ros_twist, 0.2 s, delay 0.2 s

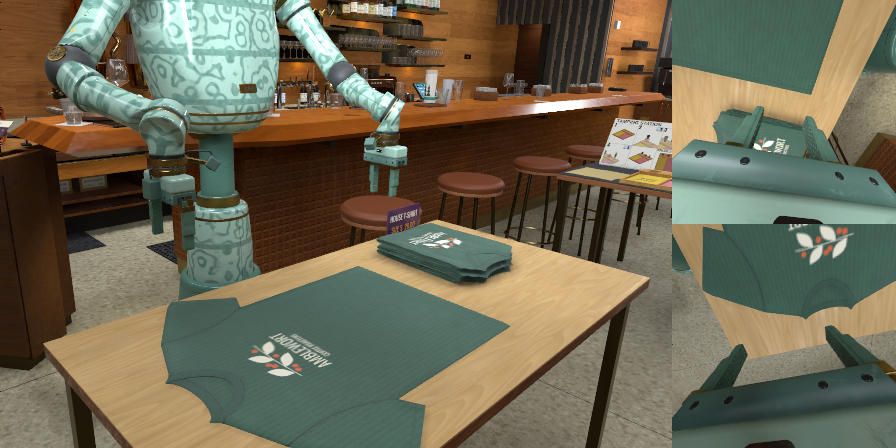R 387 -418 263, 0 0 -100, 99 -12 0, 110. L 454 190 260, -1 0 -100, -99 12 1, 55. Base. Camera 1234 -978 597, -60 74 -30, 77 63 3

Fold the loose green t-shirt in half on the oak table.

right_twist: {linear: {x: 0.000, y: 0.001, z: -0.069}, angular: {x: 0.00, y: 0.00, z: 0.00}}
right_gripper: {position: 0.110}
left_twist: {linear: {x: -0.001, y: 0.001, z: -0.069}, angular: {x: 0.00, y: 0.00, z: 0.00}}
left_gripper: {position: 0.055}
cmd_vel: {linear: {x: 0.000, y: 0.000}, angular: {z: 0.00}}
